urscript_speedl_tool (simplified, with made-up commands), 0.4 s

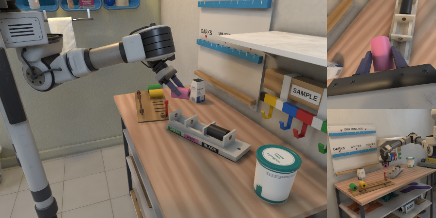R 66 355 955, 64 72 -28, -41 1 -91, 49. Base. Camera 1307, -1 42 91, 100 3 0

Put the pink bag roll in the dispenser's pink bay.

speedl(in_tool([0.115, 0.136, 0.143, -0.42, 0.01, 0.41]), a=5)
rq_move(155)
set_base([0.000, 0.000, 0.000])
